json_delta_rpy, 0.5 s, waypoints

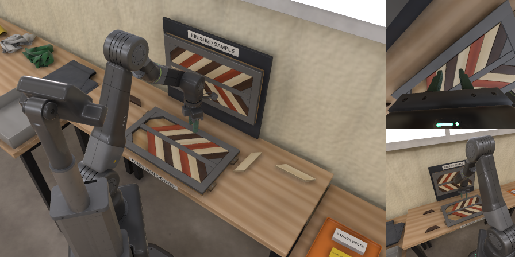R 357 -393 81, 0 1 -100, -99 -13 0, 39. Base. Camera -690 -170 1124, 70 -15 -70, -21 -98 -1

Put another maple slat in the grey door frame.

{"arm": {"position": {"x": -132.0, "y": -152.1, "z": -1.0}, "rotation": {"roll": -0.3, "pitch": 0.4, "yaw": 21.9}}, "base": {"forward": -0.1, "left": 0.2, "turn_left": 0.0}}
